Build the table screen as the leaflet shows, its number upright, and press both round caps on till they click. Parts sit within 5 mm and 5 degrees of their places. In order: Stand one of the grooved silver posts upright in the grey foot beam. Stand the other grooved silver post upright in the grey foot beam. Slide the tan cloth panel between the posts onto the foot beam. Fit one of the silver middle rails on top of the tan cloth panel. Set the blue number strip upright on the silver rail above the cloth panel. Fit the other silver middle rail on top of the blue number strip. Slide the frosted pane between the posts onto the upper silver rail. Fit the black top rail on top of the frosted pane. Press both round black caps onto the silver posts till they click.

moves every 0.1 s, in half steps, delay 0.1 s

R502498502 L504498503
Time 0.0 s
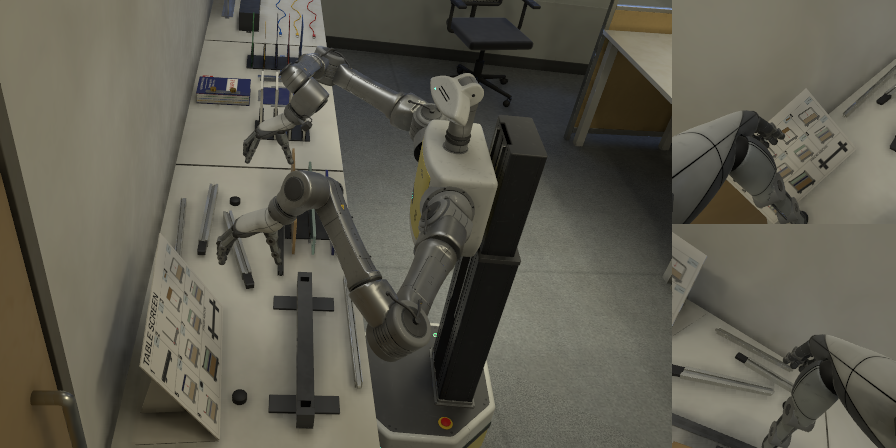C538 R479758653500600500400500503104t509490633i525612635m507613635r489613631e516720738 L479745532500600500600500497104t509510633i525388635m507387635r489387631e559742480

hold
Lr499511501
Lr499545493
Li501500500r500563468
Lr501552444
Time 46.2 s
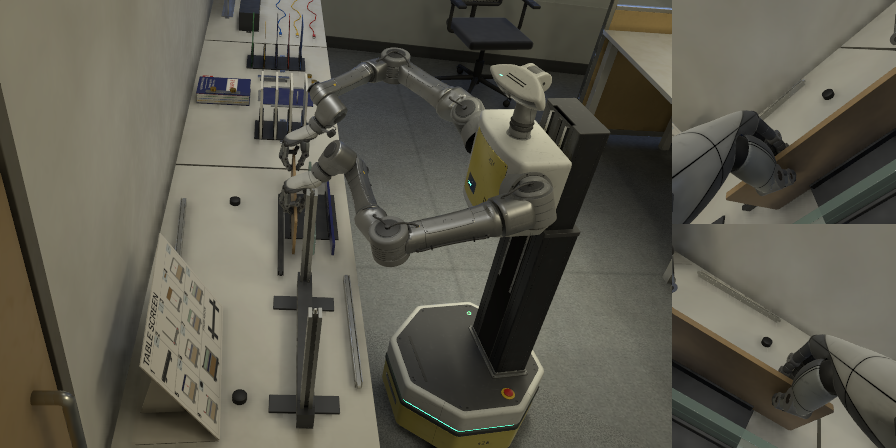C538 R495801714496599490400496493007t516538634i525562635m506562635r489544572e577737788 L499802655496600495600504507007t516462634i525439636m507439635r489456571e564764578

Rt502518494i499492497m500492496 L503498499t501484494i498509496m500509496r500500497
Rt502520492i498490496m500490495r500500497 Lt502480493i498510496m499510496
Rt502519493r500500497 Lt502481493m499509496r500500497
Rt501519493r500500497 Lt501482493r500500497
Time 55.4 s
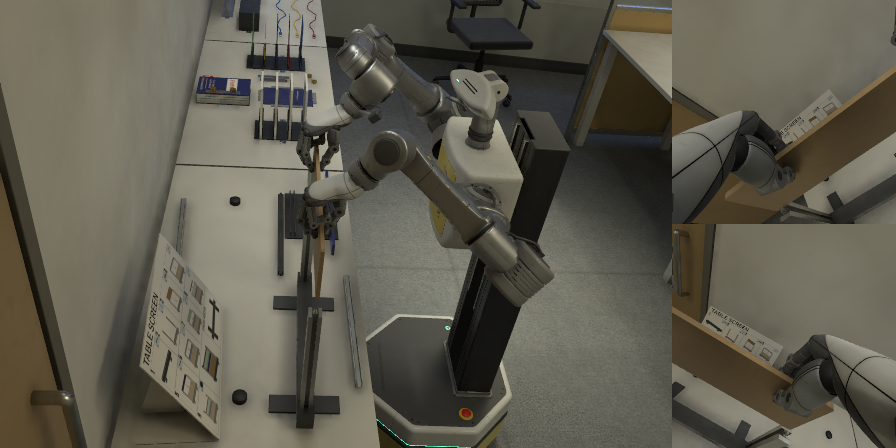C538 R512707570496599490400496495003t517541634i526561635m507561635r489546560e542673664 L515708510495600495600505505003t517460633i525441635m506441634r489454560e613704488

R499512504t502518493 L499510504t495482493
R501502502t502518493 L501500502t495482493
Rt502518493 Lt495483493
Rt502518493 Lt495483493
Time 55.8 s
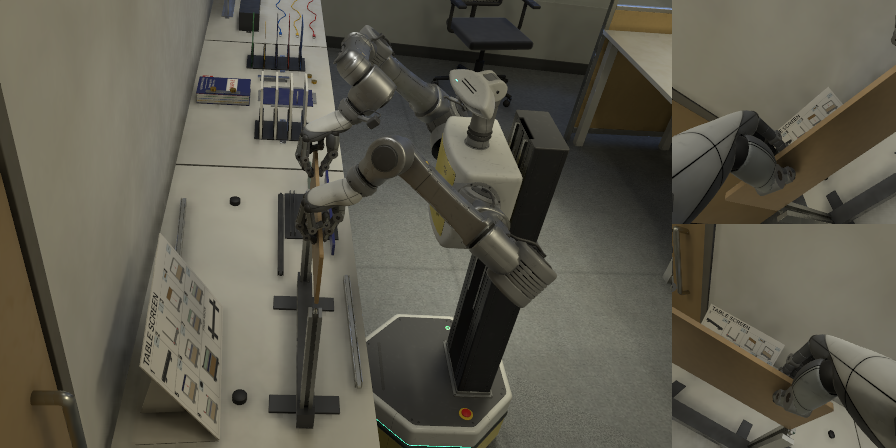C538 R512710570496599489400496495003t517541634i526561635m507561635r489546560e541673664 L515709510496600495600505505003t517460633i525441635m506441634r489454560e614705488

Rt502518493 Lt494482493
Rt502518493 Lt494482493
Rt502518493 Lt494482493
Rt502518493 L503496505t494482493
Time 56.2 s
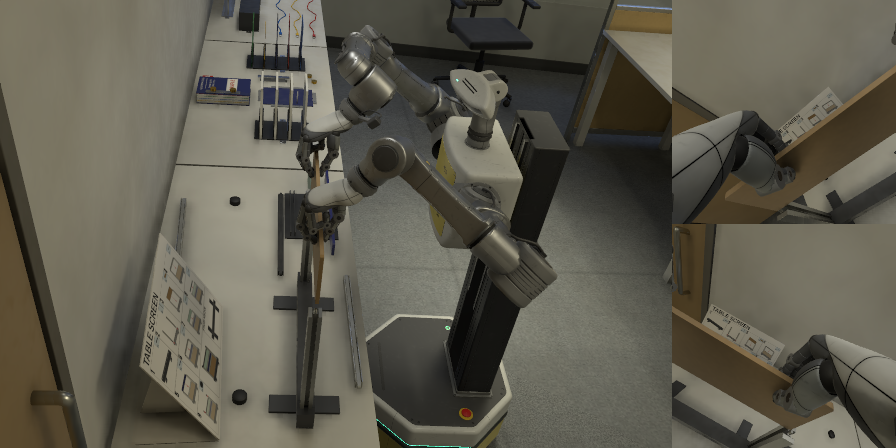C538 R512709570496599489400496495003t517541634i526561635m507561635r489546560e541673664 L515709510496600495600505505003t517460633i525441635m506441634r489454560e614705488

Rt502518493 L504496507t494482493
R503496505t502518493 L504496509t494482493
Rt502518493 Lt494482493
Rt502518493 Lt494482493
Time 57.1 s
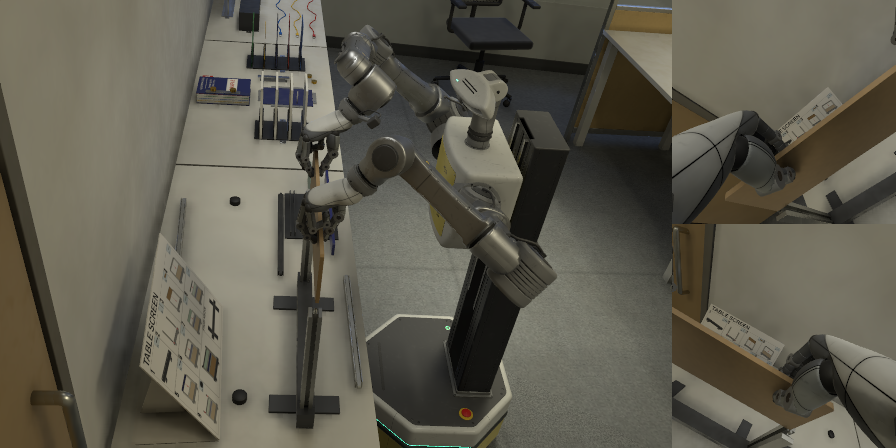C538 R512710570496599490400496495003t517541634i526561635m507561635r489546560e541673664 L515710511496600495600505505003t517460633i525441635m506441634r489454560e614705488

R504510499500502500500t502518493 L501512504t493483493
R504514501t502518493 L501514504502502501500t493482493
R504520501t502518493 L502518507t493482493i499508497m500509496
R504522501t502518493 L502522507t493482493
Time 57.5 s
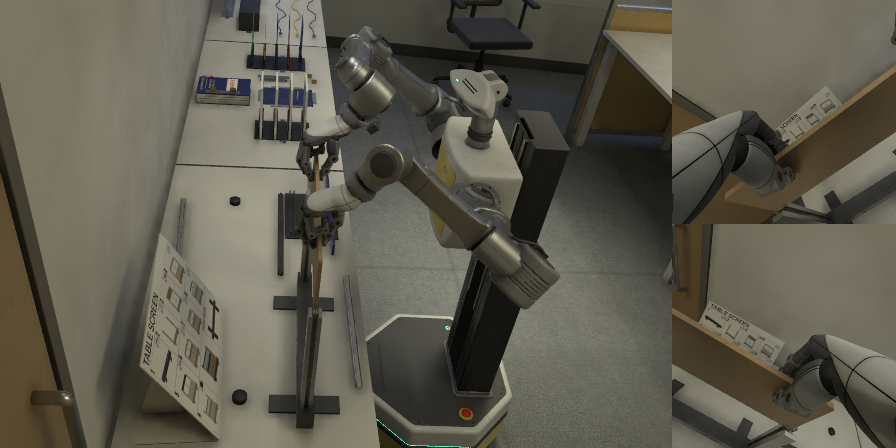C538 R512714570496599490400496496003t517541634i526561635m507561635r489546560e540674664 L514714511496600496600505504003t517461633i525441635m506441634r489454560e616705488

R504522501t502518493 L501522504t493482493
R502518501t502518493 L503518505t493482493m500508496
R502510501t502518493 L503508505500500500500t493482493
R504502501t502518493 Lt493482493i498508497
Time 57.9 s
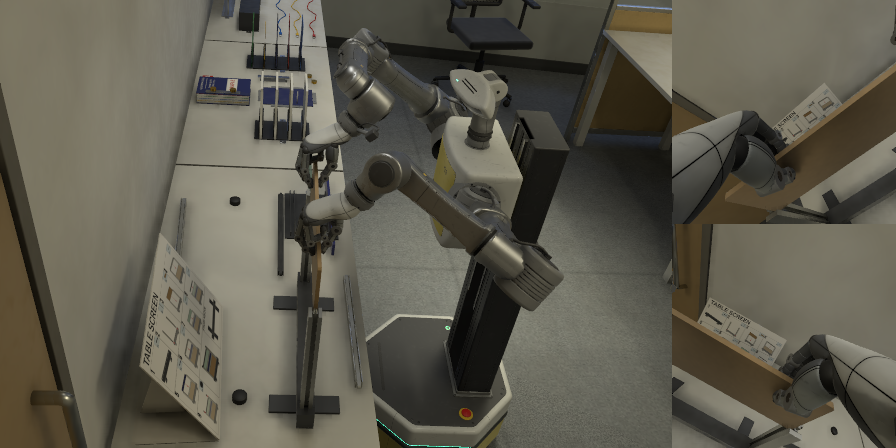C538 R512718570496599490400496496003t517541634i526561635m507561635r489546560e539676664 L514718511496600496600505504003t517461633i526441635m507441634r489454560e618706488

Rt502518493 L502498507t493482493
Rt502518493 Lt493482493
Rt502518493 Lt493482493
Rt502518493 Lt493482493
R504514501t502518493 L503512505t493482493
R502542501t502518493 L500542506t493482493
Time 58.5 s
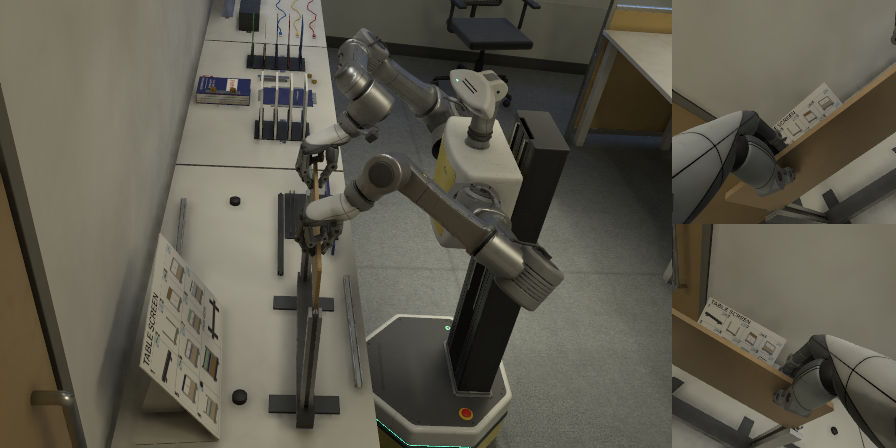C538 R512718570496599490400496496003t517541634i526561635m507561635r489546560e539676664 L514718511496600496600505504003t517461633i526441635m507441634r489454560e618706488

R502568501t502518493 L500568506t493482493
R502584501t502518493m498491496 L501582504501500498500t493482493e524516496
R504590499t502518493 L503588505t493482493e519516497
R504590501t502518493 L503590505t493482493
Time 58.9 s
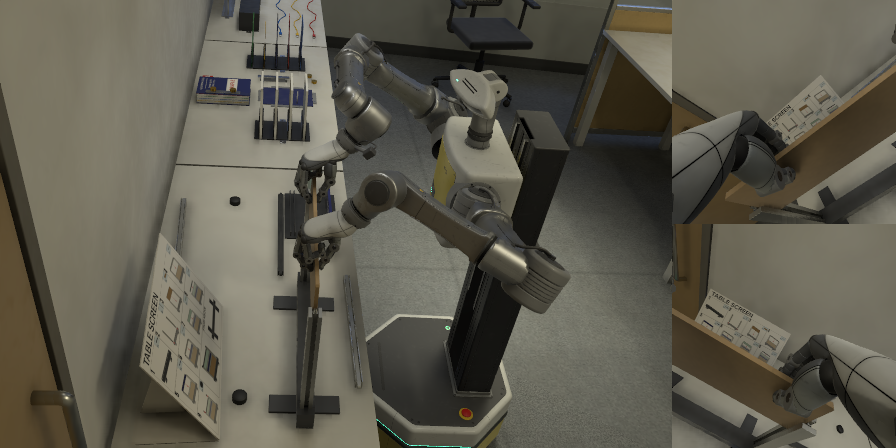C538 R512734570496599490400496496003t517541634i526561635m506561635r489546560e534682664 L514734511497600496600504504003t517461633i526441635m507441634r489454560e623709487

R504590501t502518493 L503590505t493482493
R502590501t502518493m500492497 L503590505t493482493
R504592501t501518493 L503590505t493482493
R504592501t501518493 L503592505t493482493
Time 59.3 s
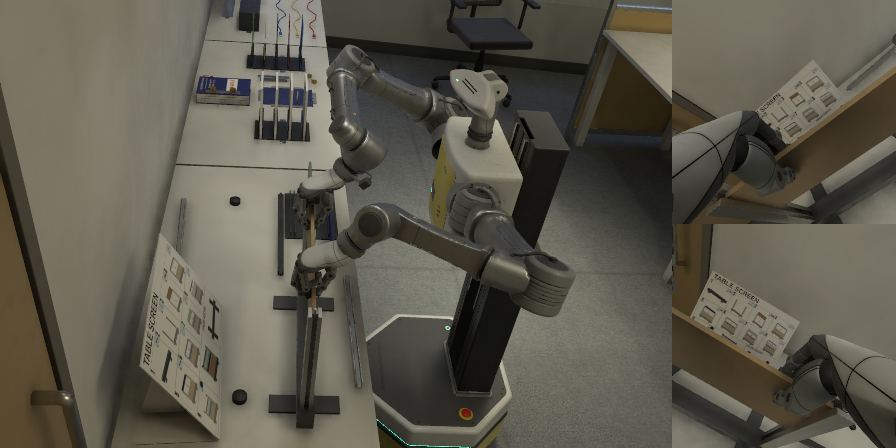C538 R512754570496599490400496496003t517541634i525561635m506561635r489546560e530691662 L514754511497600496600503504003t517461633i526441635m507441634r489454560e626710487

R502590501t501518493 L503592505t493482493
R504590501t501518493 L503592505t493482493
R504586501t501518493 L504588507t493482493
R504582501t501518493 L504580507t494482493
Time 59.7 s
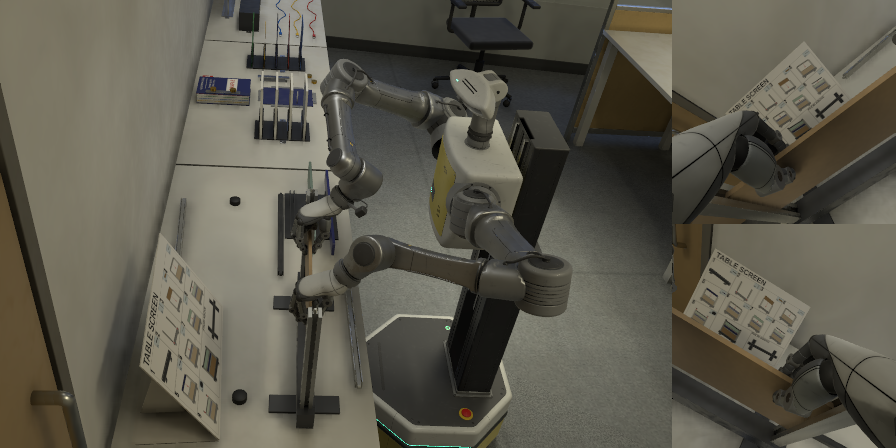C538 R512774570496599490400496496003t517541634i525561635m506561635r489546560e527700659 L514774511497600496600503504003t517461633i526441635m507441634r489454560e625710487

R502566501500500500500t501518493m500491496 L503564505t494482493
R502544501t501518493 L503546505t494482493
R504526501t501518493 L502528507t494482493
R504514501t501518493 L502516507t494482493
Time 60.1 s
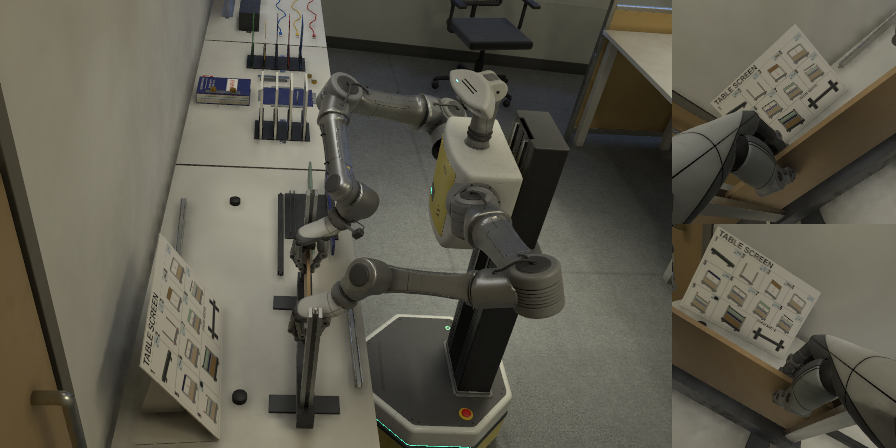C538 R512787570497599490400496496003t517541634i525561635m506561635r489546560e525706657 L514787511497600496600503504003t517461633i526441635m507441634r489454560e622710487

R502506501t501518493 L503508505t494482493
Rt501518493 Lt494482493
Rt501518493 Lt494482493
Rt501518493 Lt494482493
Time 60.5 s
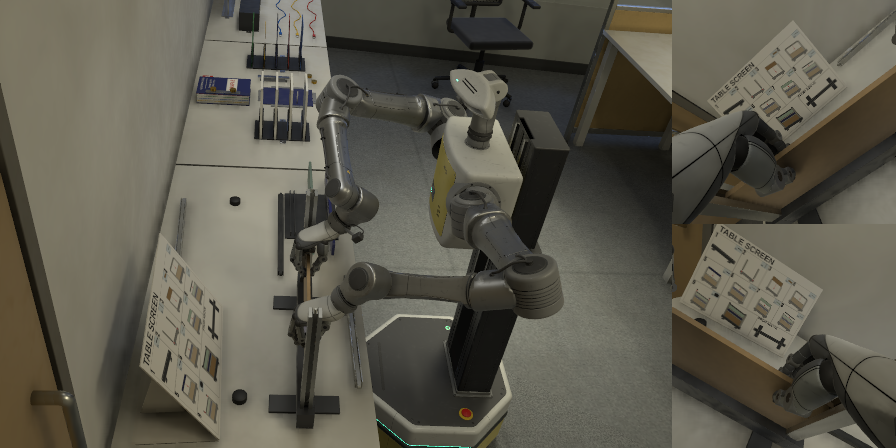C538 R512788570496599490400496496003t517541634i525561635m506561635r489546560e525707656 L514788511497600496600504504003t517461633i526441635m507441634r489454560e621711487

Rt500518493 Lt494482493
R502500501t500509497i499496498m500496498 Lt497491497i499504499m499504498
R502502501t500501500i500500501m500499500 L501502504t500499500i500501500m500501500
Rt500499500i500501500m500501500 Lt500501500i500499500m500499500
R502500501 L503500505
R502486501i500501500m500501500 L501488504t500500499i500498500m500499500
R502464501t500499500i500502500m500502500 L501464502t500501500m500499500
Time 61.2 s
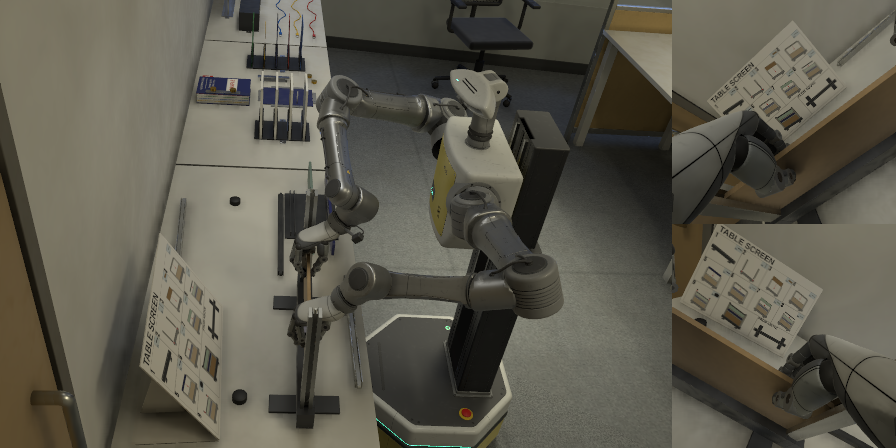C538 R512787570497599490400496496007t517539634i525562635m506562635r489546560e525706656 L514788511497600496600503504007t516463633i526439635m507440635r489454560e622711487

R501444502t500498500i500503500m500503500 L503446503t500502500i500497500m500497500e516500500
R503434503t499494500i500506500m500506500r500499503 L503440503t499507500i500492500m500491500r500501504e515504500
R496430501t499491500i500509500m500509500r500498506 L496450507t498509500i500489500m500489500r500503507
R482428499t499492500r500497507 L489470511500500500500r500503507
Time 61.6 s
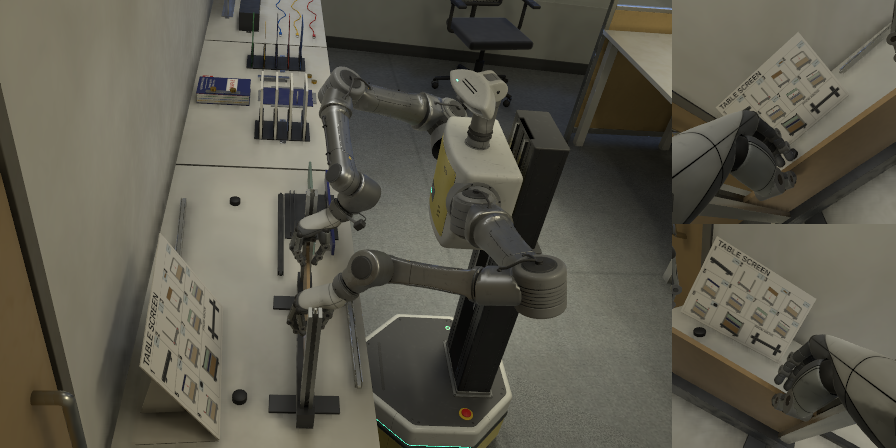C538 R511774570496599490400496496019t516533634i525569635m506569635r489545563e527700659 L514777512496600496600504504021t515469633i526432635m507431635r489455564e624711487

R459428497502498501500r500498507 L473486522t500502500r500501506
R434432498i500502500 L456490538501498502500t500500501m500498501r500500504
R416442504t500499500r500500503 L440490550r500500503
R403454512499498502500 L429492561502498501500
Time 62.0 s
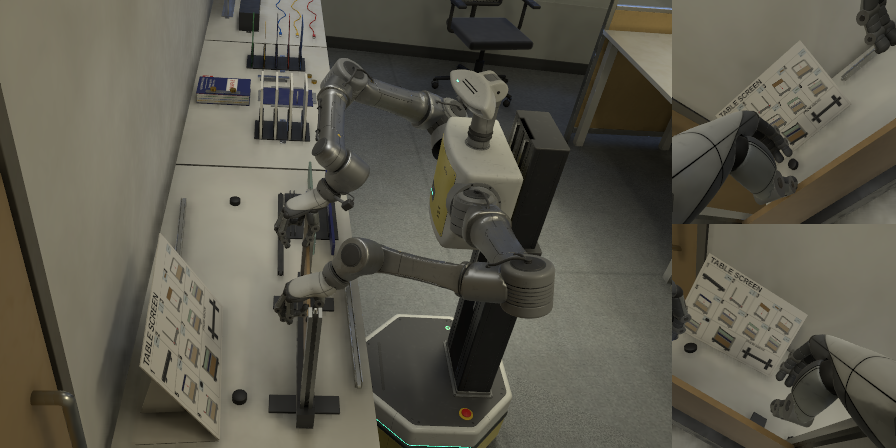C538 R498760569497600492400496495028t515529634i525573635m506573635r489543570e527696662 L505775519496600497600504505028t515472634i526427635m507427635r489457570e613710486

R398466523501496502500 L425496568502498501500
R397478534 L421500574501498502500
R401490543499498502500 L421502574501498502500e388498521
R403500552499498504500 L421506575501498502500e388498529
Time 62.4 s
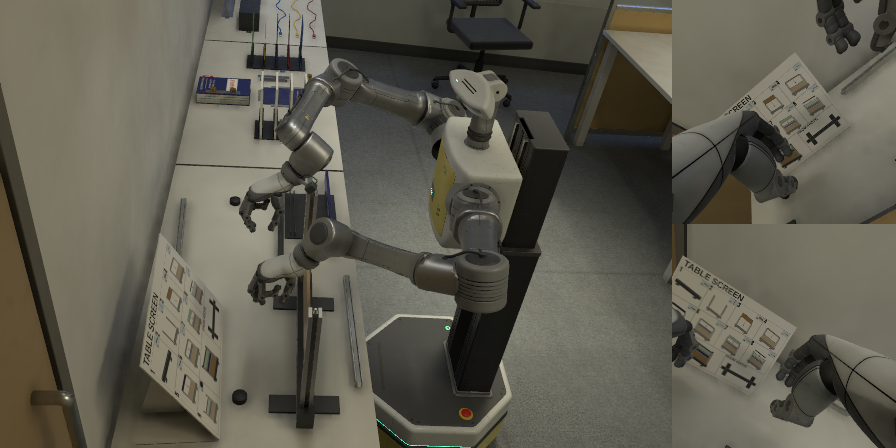C538 R475755576496600493400496493028t515529634i525573635m506573635r489543571e524700667 L487775534496600498600504507028t515472634i526427635m507427636r489457571e590710489

R407508559 L422508578501498502500
R411512565499498502500 L422510578501498502500
R416516570501498502500 L425512575501498502500
R423522576 L430514574
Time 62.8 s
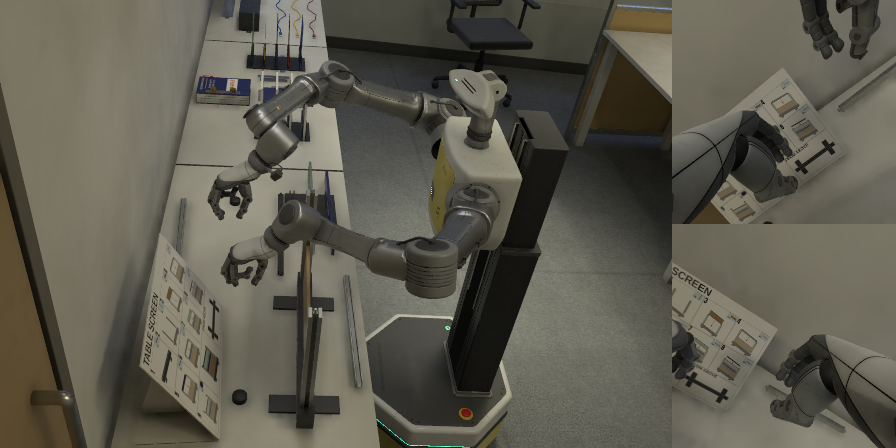C538 R455758589496600493401495491028t515528634i525573635m506573635r489543571e519706675 L470778550495600500600505508028t515472634i526427635m507427636r489457571e567712497

R428526580 L432516572501500502500
R431530583499498502500 L433518570503498503500e418518554
R437534584 L435520569e424518556
R441536585501498502500 L438520566e428522559
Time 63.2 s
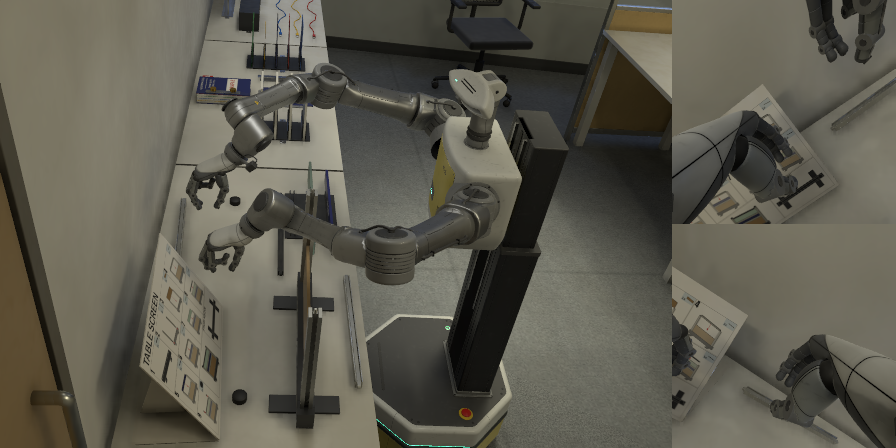C538 R439765606495600493401494490028t515528634i525573635m506573635r489543571e516712686 L454782566495600501599505509028t515472634i526427635m507427636r489457571e549715509

R444538588 L442524565501498502500e431526562
R448542589 L443526563
R452544590499500502500 L445526562
R456546591 L448526560501500504500
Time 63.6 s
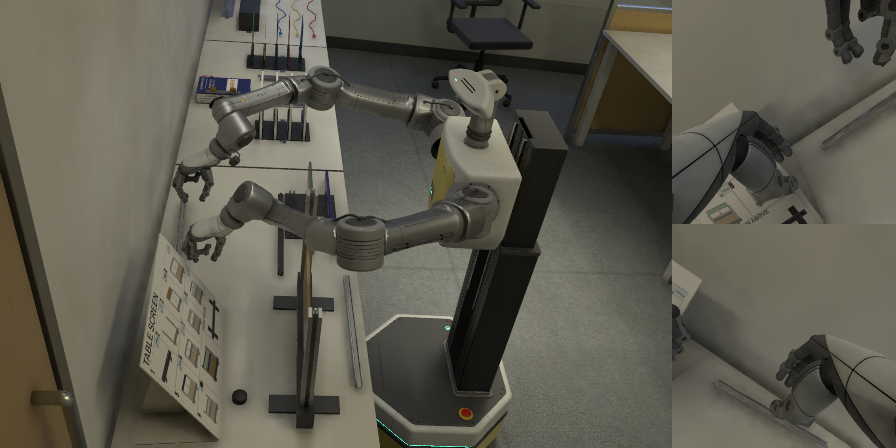C538 R427775625494600494401494489028t515528634i525573635m506573635r489543571e514720697 L441788579495600502599505510028t515472634i526427635m507427636r489457571e536720522

R460548591 L451528557501498504500
R462550591 L451532555
R466554590499498502500 L454534554e458536569
R469558589 L457534550501500502500e462534568
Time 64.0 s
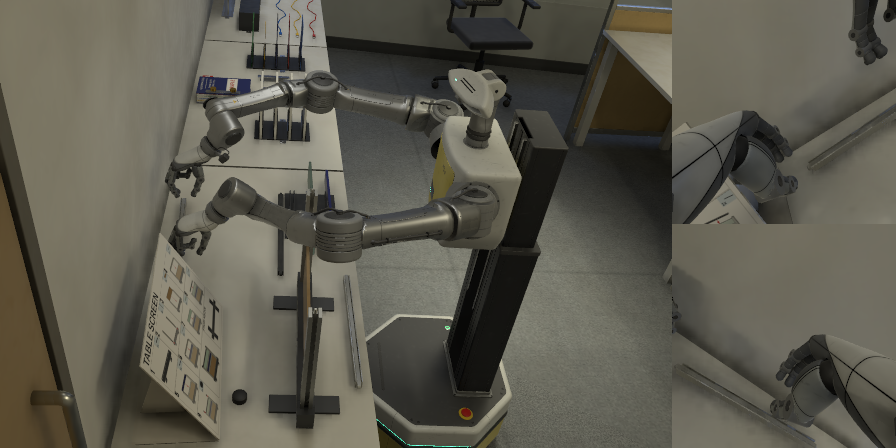C538 R418786645494600494401493489028t515528634i525573635m506573635r489543571e513729708 L430795592494600502599506511028t515472634i526427635m507427636r489457571e526727536

R474562586 L460538547501498502500e466536569
R476566585502500501500 L463542544501498502500
R480572578 L468548539
R486578567 L472552532501498502500
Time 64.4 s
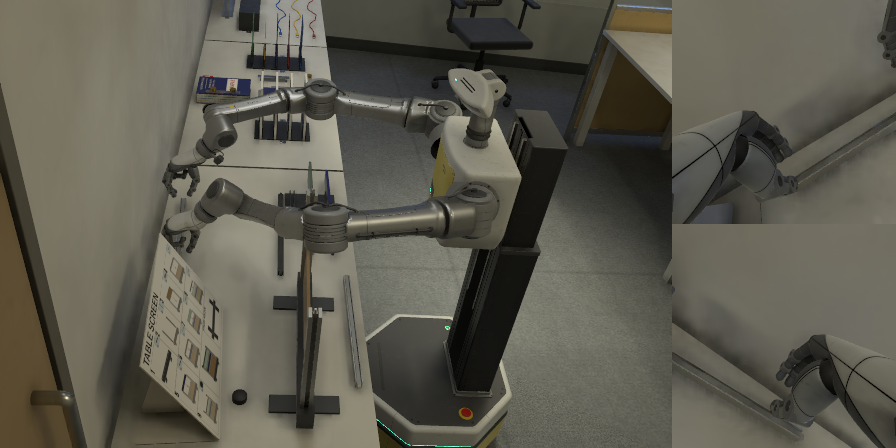C538 R412801663494600495401493488028t515528634i525573635m506573635r489543571e514740714 L421805602494600503599506512028t515472634i526427635m507427636r489457571e520735549

R491574547499500502500 L481552522
R497564524 L493552509
R502544507 L500538500
R504518499 L503518497
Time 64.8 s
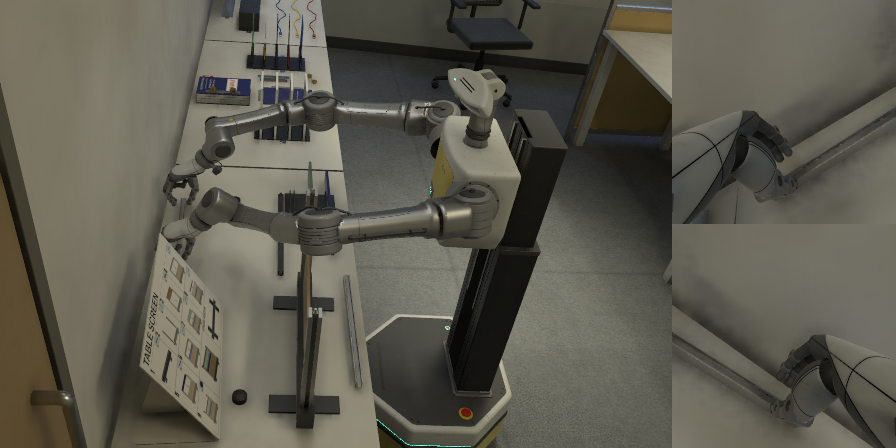C538 R410816670493600494401493488028t515528634i525573635m506573635r489543571e515749715 L418815606493600504599507513028t515472634i526427635m507427636r489457571e519743555

R505502497
L502498499
hold
hold
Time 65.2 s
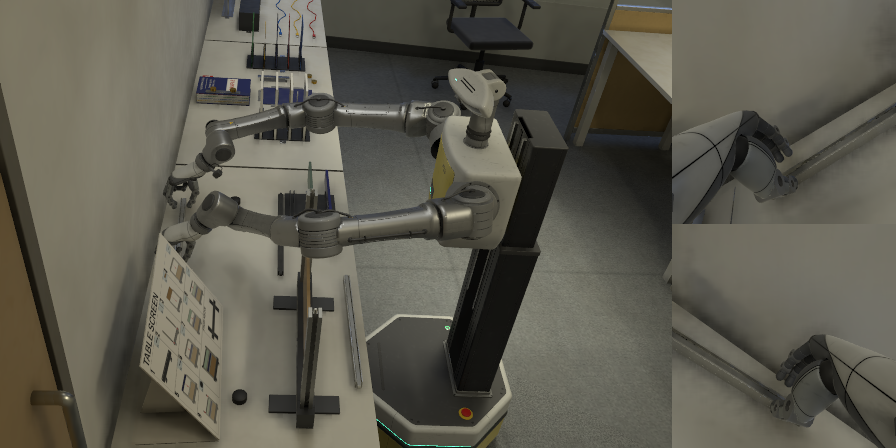C538 R410816670493600494401492488028t515528634i525573635m506573635r489543571e515750715 L418816606493600504599507513028t515472634i526427635m507427636r489457571e519744555

hold
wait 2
R507494498 L504498495
R507494496
L505498497
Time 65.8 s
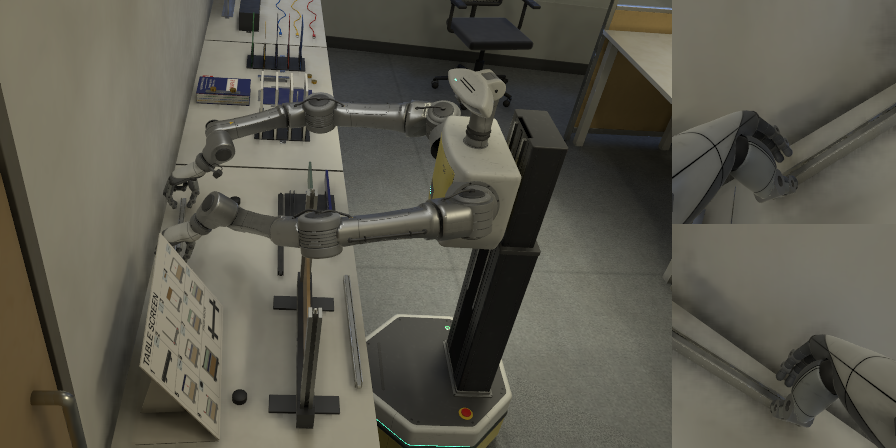C538 R410816670493600494401492488028t515528634i525573635m506573635r489543571e515749715 L418816605493600504599507513028t515472634i526427635m507427636r489457571e519744555

hold
hold
R504500501 L502500499
R504512501 L502512499
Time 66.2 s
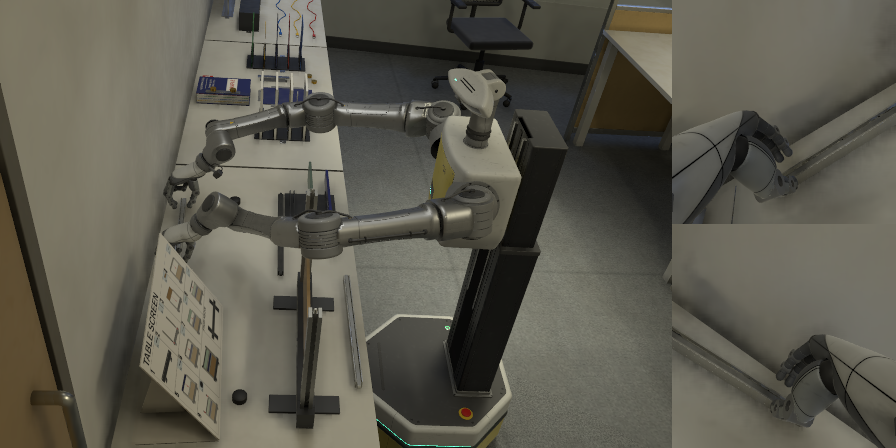C538 R410816670493600494401492488028t515528634i525573635m506573635r489543571e515749715 L419816605493600504599507513028t515472634i526427635m507427636r489457571e519744555

R503526503t500502500i500499500m501498500 L502524499t500497500i500501500m499503500
R504532501t501505500i500495500m501495500 L502532499t501494500i500505500m499506500e500524515
R504530501t501508500i500492500m500492500 L502530499501500502500t501491500i500508500m500509500e496522515
R504518499t502510500i500490500m500495500 L502516501t501495500i500510500m500506500
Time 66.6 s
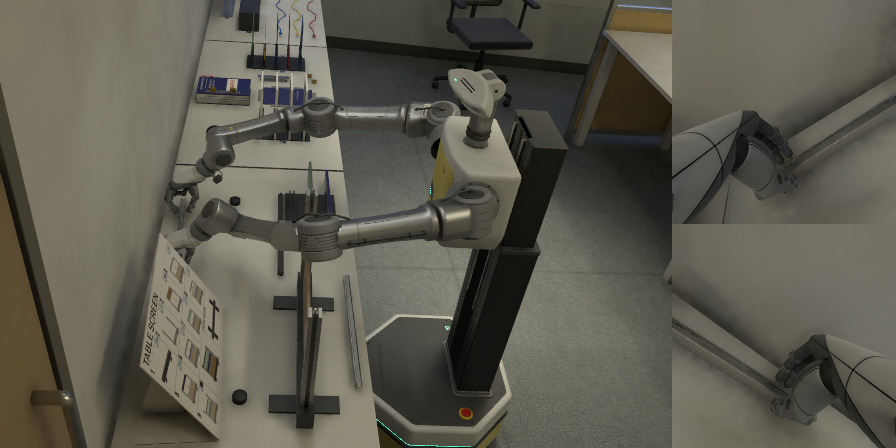C538 R410823670493600494401493488019t516533634i526569635m507568635r489543571e515754713 L418823605492600504599507513018t516466635i526432635m507433636r489457571e519748556

R504504499500500500500t501503500i500495500m500495500 L504504499t501495500i500505500m500506500
Rt500502499i500499499m500498499 Lt501495498i499501499m500503498
Rt501510496i499496498m499494497r500501498 Lt501486496i498504498m500506497r500499498
Rt502519493i498492497m499492496r500500497 Lt502479493i498508497m499509495r500500497
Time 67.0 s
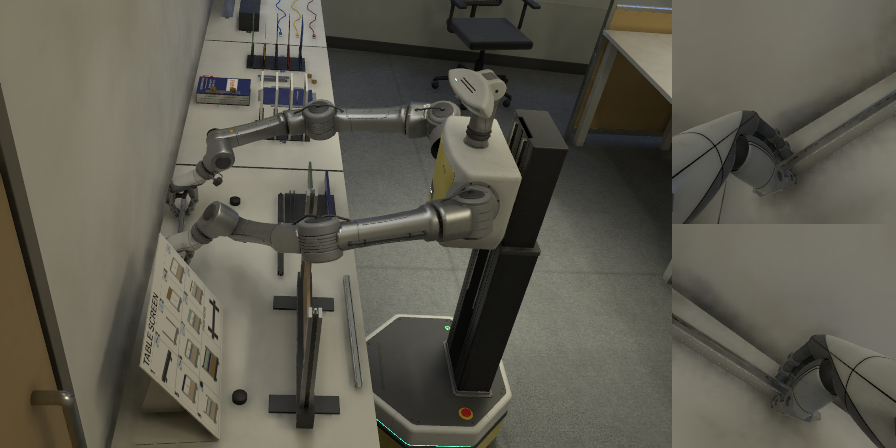C538 R410824670493600494401493488014t516535634i526566635m507566635r489543570e515754712 L419823605492600504599508513014t516465634i526434635m507435636r489457570e519748556

Rt502521493i498490497m499491496r500500497 Lt502478492i498510497m499511495r500500497
Rt502520493m500490496r500500497 Lt502478492r500500497
Rt502519493r500500497 Lt502479492r500500497
Rt501519493r500500497 Lt502479492i499510496r500499497
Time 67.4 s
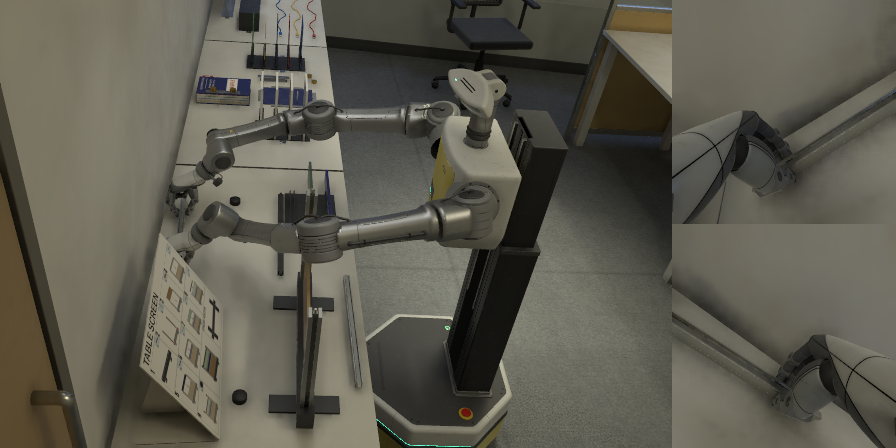C538 R410824670493600494401493488013t516536634i525565635m507565635r489544566e515754712 L419823605492600504599508513012t516463634i525435635m507435636r489456566e519748556

Rt501519493r500501497 Lt502479492r500499497
Rt501519494r500501497 Lt502479492r500499497
Rt501519494r500501497 Lt501479493r500499497
R504488499t501519493 L502488501t501479493i498510497
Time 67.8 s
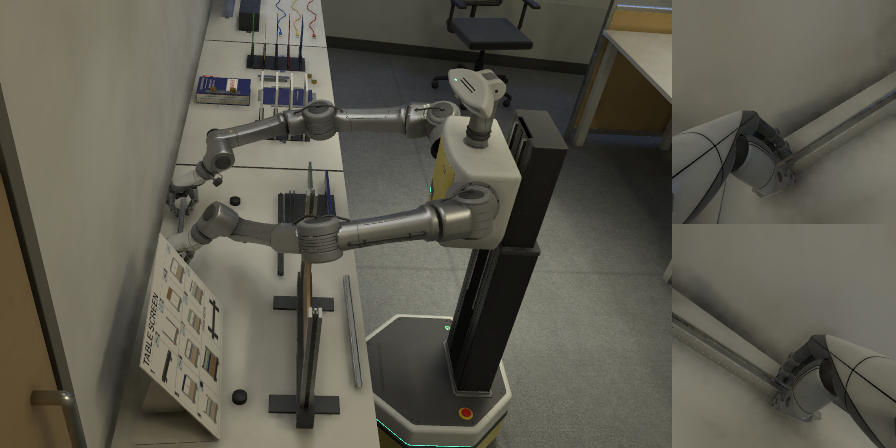C538 R410824670493600494401493488013t516536634i525565635m507565635r489545562e515754712 L419823605492600504599508513012t516463634i526435635m507435635r489455562e519748556

R506470500t501519493r500501498 L502470501t501479493r500499498
R509444498t501519493 L505446497t501479492r500499499
R512424495t501519493r500502499 L510426494500502500500t501479492
R521412485t501519493 L519412485t501479492
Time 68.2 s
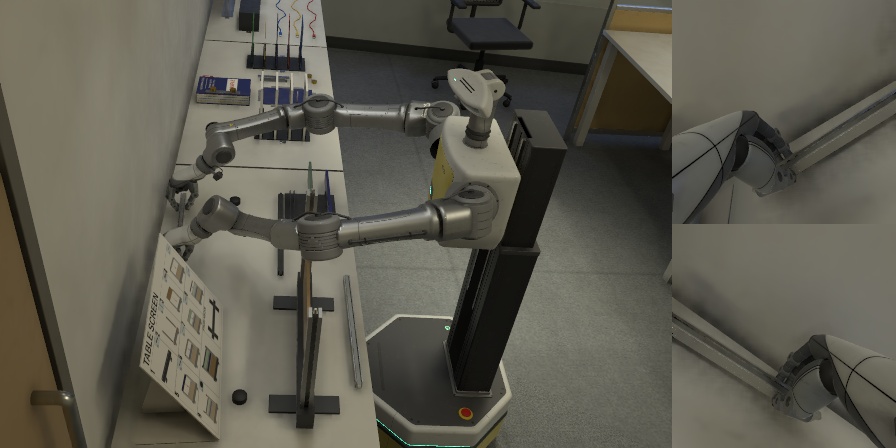C538 R411814670493600494401492488013t516536634i525565635m507565635r489546560e515748716 L419814604492600504599508512013t516464634i525435635m507435635r489454560e519742552

R535402472t501519493 L530404473t501479492
R546402461t501519493 L542404462t501479492e521432446
R555406453501502498500t501519493 L550406454t501479492e529428440
R560414448t501519494 L558416448t501479493e537436435
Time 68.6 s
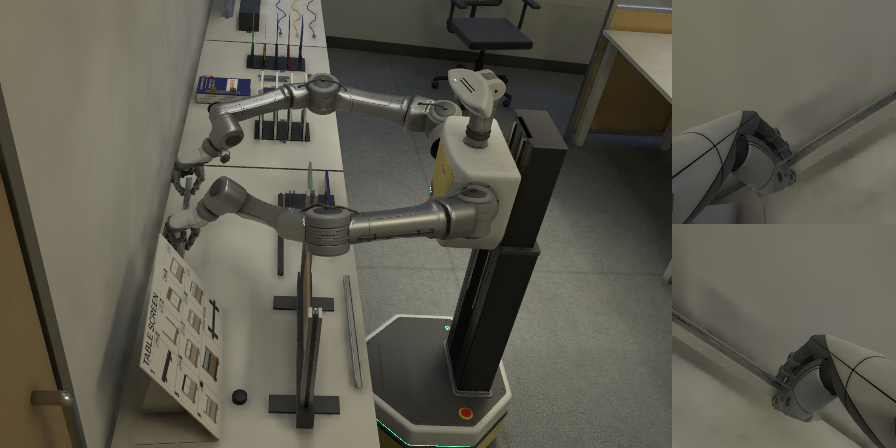C538 R419794662493600494401492488013t516536634i525565635m507565635r489547560e516732722 L427794597491600504599508512013t516464634i525435635m507435635r489454560e524727539

R564420443t501519494 L562420442501502496500t501479493
R567426440t501519493 L563426439t501479493
R568430436t501519493 L563430437t501479492
R570434434501502496500t501519493 L568434436t501479492
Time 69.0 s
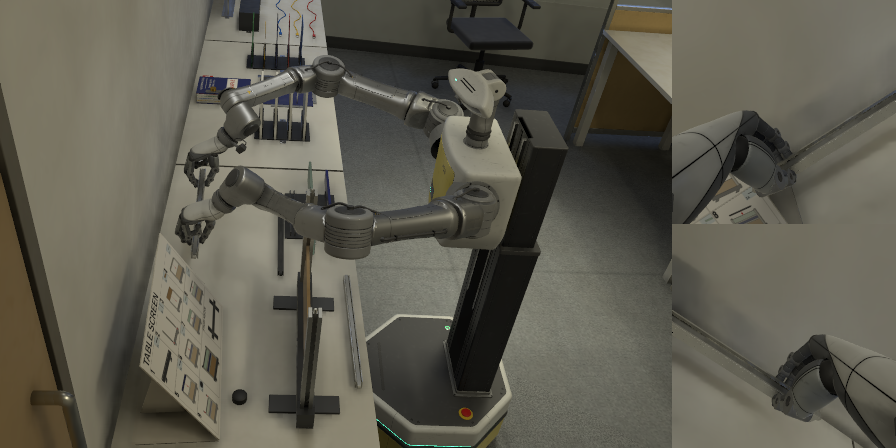C538 R433778649493600495401492489013t516536634i525565635m507565635r489547560e518719722 L440778584492600505599507511013t516464634i525435635m507435635r489454560e536716523

R573436433t501519493 L568436434499502498500t500479492
R573438433t501519493 L569440432t500479492
R571440431t501519493 L569440432t500479493e571464445
R571442431t501519493 L569442432t500479493e574466450
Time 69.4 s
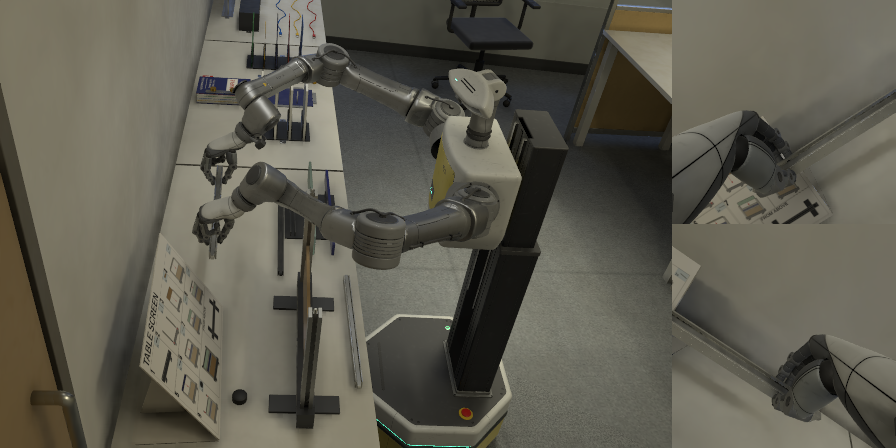C538 R448765635494600495401493490013t516536634i525565635m507565635r489547560e519708717 L455765569492600504599507510013t516464634i525435635m507435635r489454560e551708509

R573444431501502498500t501519493 L569444430501502498500t500479493e577472453
R574448429t501519493 L569446430t500479492
R574448429t501519493 L570446428t500479492
R573450431t501519493 L569448430t500479492
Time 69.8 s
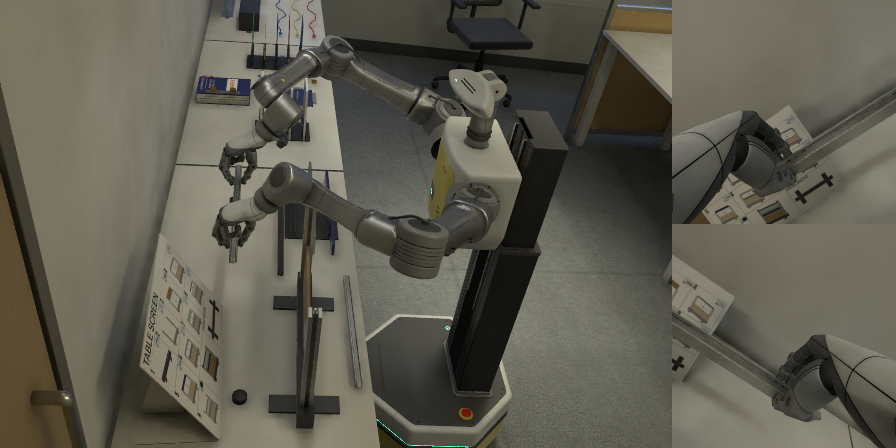C538 R464754619494600495401494491013t516536634i525565635m507565635r489547560e521699707 L469754554493600505599507509013t516464634i525435635m507435635r489454560e570704498

R574450429499500498500t501519493 L572448429499502496500t500479493
R574450429499502498500t501519493 L572450429t500479493
R572452429t500519493 L570450428t500479493
R572454427t500519493 L570454426t500479493
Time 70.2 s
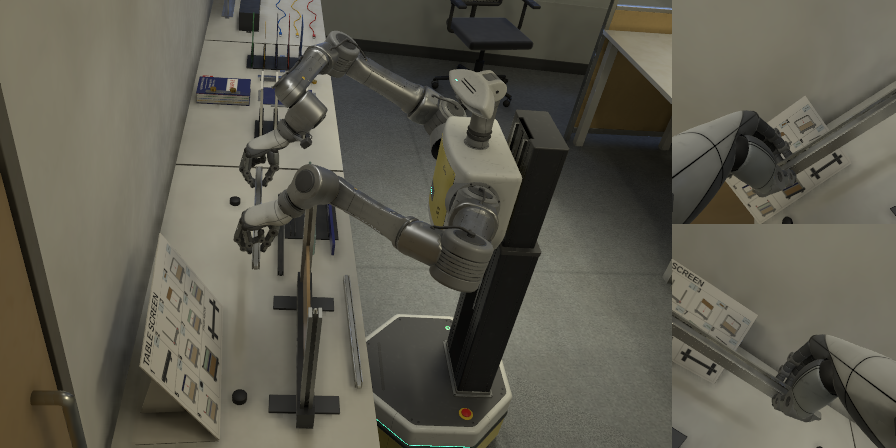C538 R479744603495600495400495492013t516536634i525565635m507565635r489547560e524690695 L484744538494600505600506508013t516464634i525435635m507435635r489454560e590703491

R572454427501502498500t500519493 L570452426501502498500t499479492
R574456427t500519493 L570454426t499479492
R574456427t500519493 L569454426t499479493
R574458427t500519493 L568456426499502498500t499479493
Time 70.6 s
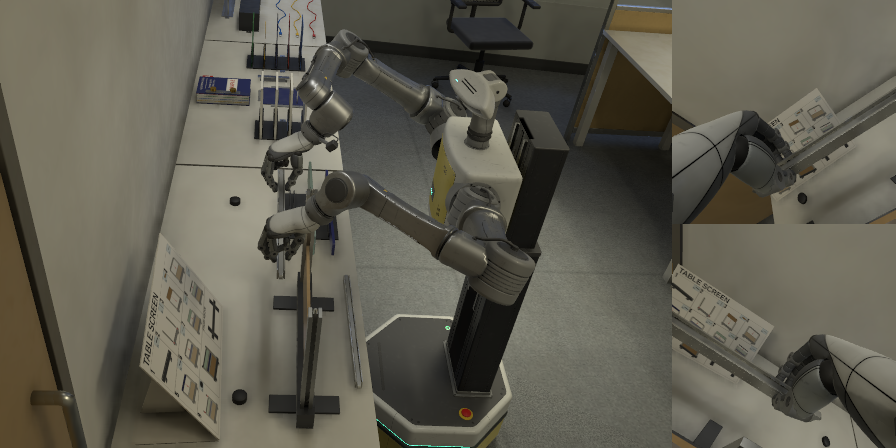C538 R495734587496600496400496493013t516536634i525565635m507565635r489547560e529683679 L499734521494600505600505507013t516464634i525435635m507435635r489454560e609705488

R572458427500502500500t500519493 L568456426t499479493
R569464432t500519493 L565462431t499479492
R560472440498502499500t500519493 L556470439501502498500t499479492
R542488460t500519493 L538488459t499479493
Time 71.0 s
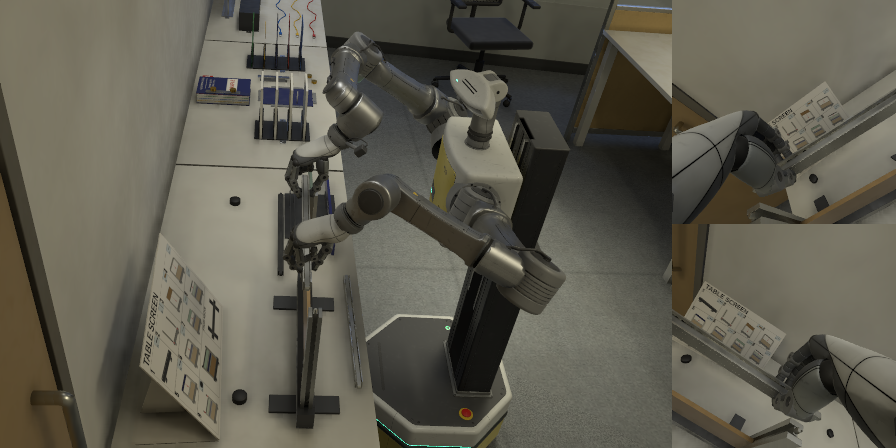C538 R510727572496600496400496494013t516536634i525565635m507565635r489547560e537679664 L513727506495600505600505505013t516464634i525435635m507435635r489454560e622709487

R519510483t500519493 L517508482t499479493
R505520497t500519493 L505518497t499479493
R501516502t500519493 L499514502t499479493
R503506503500500500500t500519493 Lt499479493
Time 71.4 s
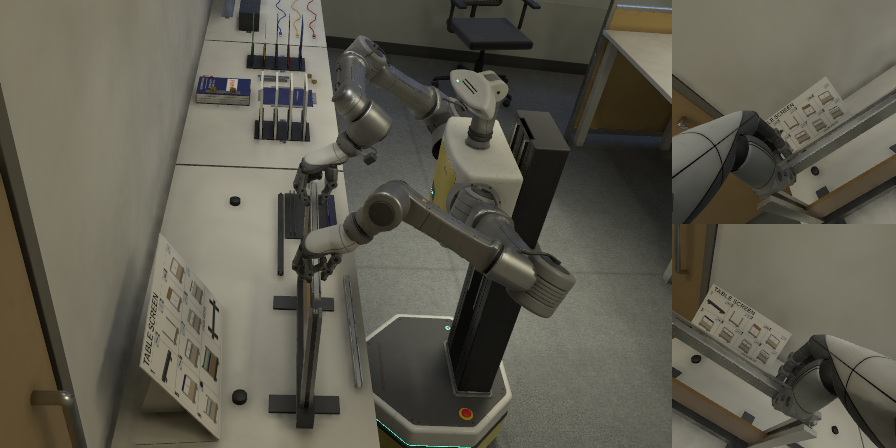C538 R512730569496600495400496495013t516536634i525565635m507565635r489547560e537680661 L515730503496600505600504505013t516464634i525435635m507435635r489454560e625710487

Rt500519493 Lt498479492
Rt500519493 Lt498479492
R501496502t500519493 Lt498479492
Rt500519493 L501498502t498479493
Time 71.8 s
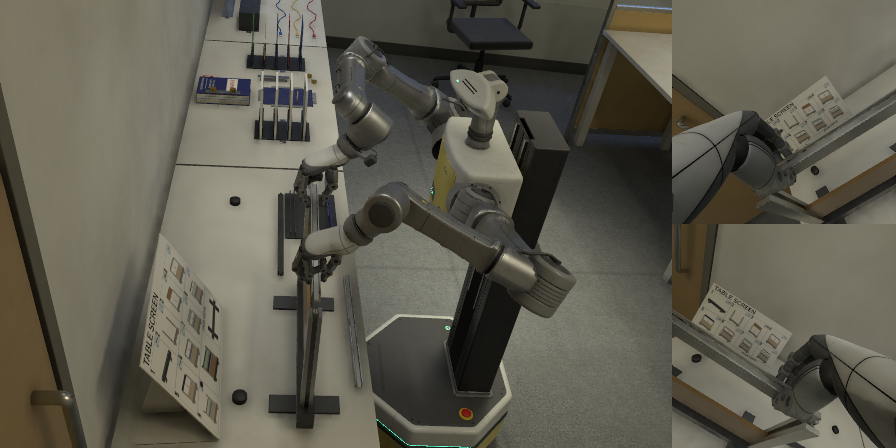C538 R512730569496600495400496495013t516536634i525565635m507565635r489547560e537680661 L515730503496600505600504505013t516464634i525435635m507435635r489454560e625710487

Rt500519493 Lt498479493
Rt500519493 Lt498479493
R502500507t500519493 L503498505t498479493
Rt500519493 L502498507t498479492
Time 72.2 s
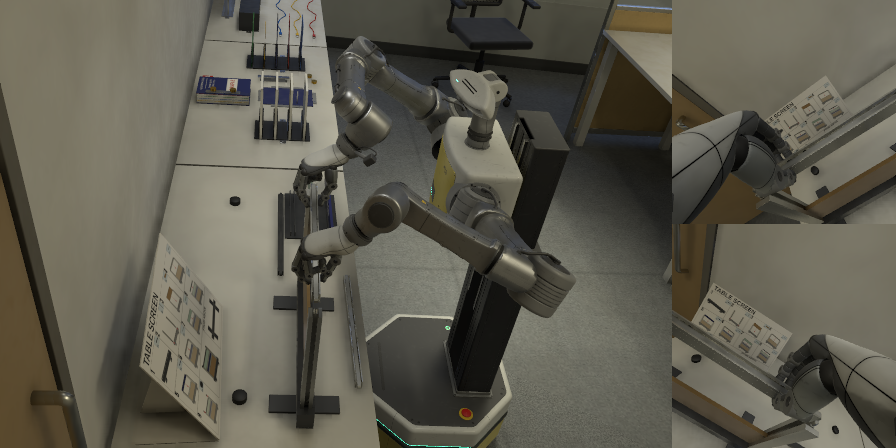C538 R512730569496600495400496495013t516536634i525565635m507565635r489547560e537680661 L515730503496600505600504505013t516464634i525435635m507435635r489454560e625710487

Rt500519493 Lt498479492
Rt500519493i499491497 Lt498479492
Rt500519493 Lt498479493
Rt500519493 Lt498479493
R501502502t500519493 L503500503t497479493
R501508502t500519493 L503506503t497479493i499509497
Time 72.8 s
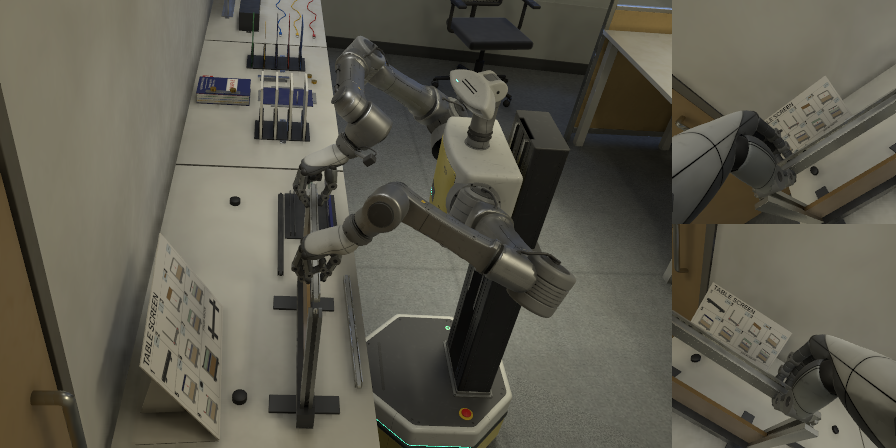C538 R512730569496600495400496495013t516536634i526565635m507565635r489547560e537680661 L515730503496600505600504505013t516464634i525435635m507435635r489454560e625710487

R503514503t500519493 L501512502499500502500t497479492
R503516503t500519493 L501518502t497479492
R503520503t500519493 L503520503t497479492e503510497
R501522502t500519493 L503520503t497479493
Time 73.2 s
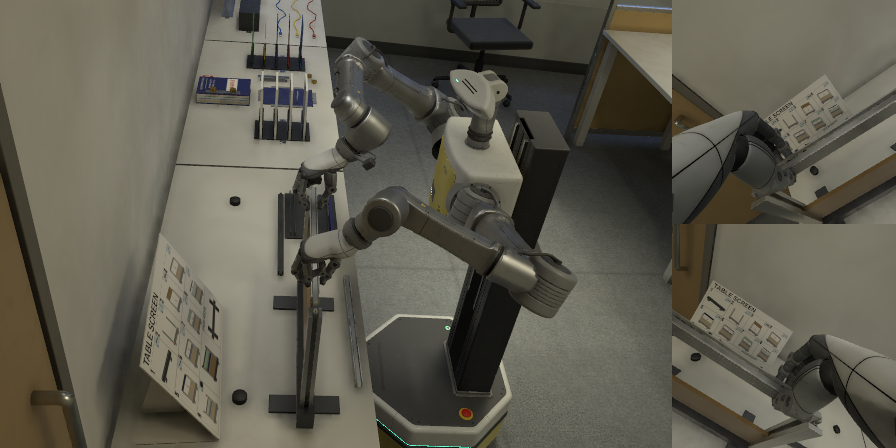C538 R512734569496600495400496495013t516536634i526565635m507565635r489547560e536681661 L515734503495600505600504505013t516464634i526435635m507435635r489454560e626711487

R501520502t500519493 L501518502t497479493
R503514503t500519493 L501514502t497479493
R503506503t499519493 L503506503t497479492
Rt499519493 Lt497479492
